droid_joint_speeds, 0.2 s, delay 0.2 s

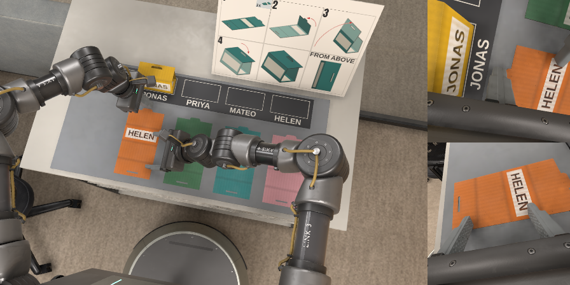R joints 84 10 -118 98 -11 -5 -99, 462 124 801, 1 77 -63, 100 -2 0, 90. L joints 92 26 -114 79 -51 18 -125, 602 170 799, 0 -34 -94, -100 2 -1, 0. Torso joints 666. Base. Camera 269 -106 1879, 22 5 -97, 17 -99 -1

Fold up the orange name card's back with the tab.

[0.00, 0.00, 0.00, 0.01, 0.00, -0.01, 0.00, 0.18, 0.08, 0.04, 0.03, 0.11, -0.06, 0.00, 0.06, 1.00, 0.000, 0.000, 0.000, 0.00]
